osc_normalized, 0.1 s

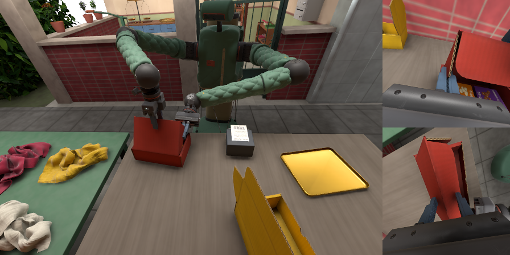R 934 -140 184, 1 0 -100, -100 0 -1, 45. L 928 -37 117, 97 1 -26, 1 -100 0, 2. Base. Camera 1466 176 635, -74 -23 -63, -25 97 -6

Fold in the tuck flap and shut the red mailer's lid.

[0.000, 0.000, 0.000, 0.000, 0.000, 0.000, 0.18, 0.000, 0.000, 0.000, 0.000, 0.000, 0.000, 0.98, 0.000, 0.000, 0.000]
